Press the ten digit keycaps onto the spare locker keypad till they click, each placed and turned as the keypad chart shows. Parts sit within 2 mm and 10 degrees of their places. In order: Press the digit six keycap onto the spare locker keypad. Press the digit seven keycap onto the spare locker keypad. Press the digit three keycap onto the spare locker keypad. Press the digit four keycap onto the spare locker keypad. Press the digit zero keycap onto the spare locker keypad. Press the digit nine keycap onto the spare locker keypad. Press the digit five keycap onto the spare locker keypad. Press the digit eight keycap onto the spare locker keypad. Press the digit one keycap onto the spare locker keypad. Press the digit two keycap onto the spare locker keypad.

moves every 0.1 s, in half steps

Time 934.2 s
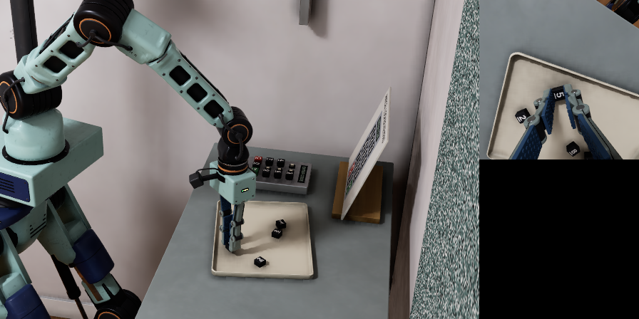C529 R502756616500600500445500584018e440624605

R509450527500522500500
R519448552500540500500
R528454575500560500500
R534472591500574502500
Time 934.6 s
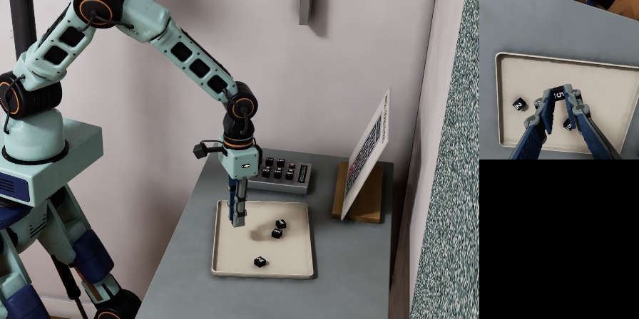C529 R506746627500600500472500596018e440618614

R539488598502582502500e536500564
R539496602502584500500e541506565
R539500604500586500500e539508570
R537500604500584500500
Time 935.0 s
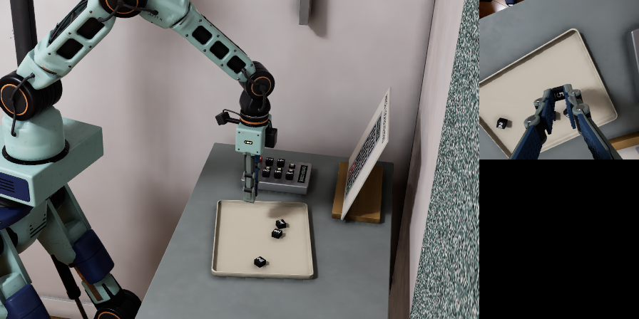C529 R514744648499600500534501594018e449618629

R538500606502586500500
R539500604502588498500
R539500604500588498500
R537500602500584500500
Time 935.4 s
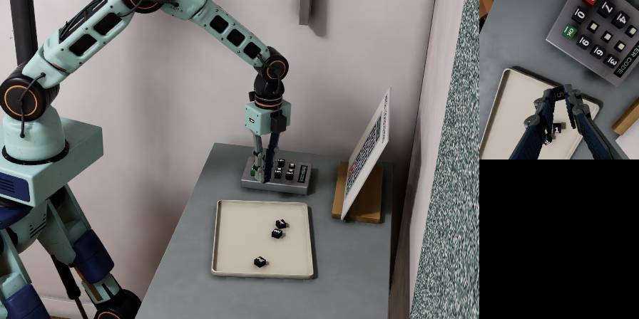C529 R522744668500600500579500561018e456622646

R537502602502584500500
R536510596502580500500
R531516585500572500500
R524518561500552498500
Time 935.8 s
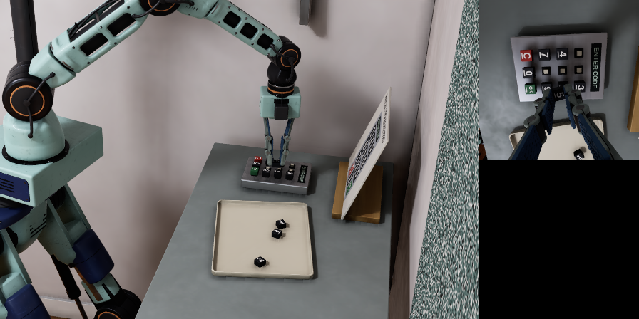C529 R531746691499600500600501498018e462630662

R515518538500532498500
R508516517502516498500
R503512506
R500506500
